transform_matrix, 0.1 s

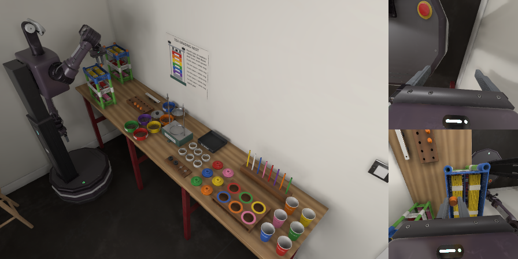R 436 -61 1125, 1 -1 -100, -99 17 -1, 20. L 74 293 393, 0 0 -100, 0 100 0, 110. Base. Camera -569 -1814 2101, 58 48 -66, 63 -78 0
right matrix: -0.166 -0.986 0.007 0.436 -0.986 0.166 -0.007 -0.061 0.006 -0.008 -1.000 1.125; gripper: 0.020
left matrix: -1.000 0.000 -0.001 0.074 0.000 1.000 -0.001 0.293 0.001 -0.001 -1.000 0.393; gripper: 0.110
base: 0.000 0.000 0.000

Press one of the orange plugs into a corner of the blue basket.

right matrix: -0.173 -0.985 0.005 0.416 -0.985 0.173 -0.007 -0.009 0.006 -0.006 -1.000 1.131; gripper: 0.000
left matrix: -1.000 0.000 -0.002 0.074 0.000 1.000 -0.001 0.293 0.002 -0.001 -1.000 0.393
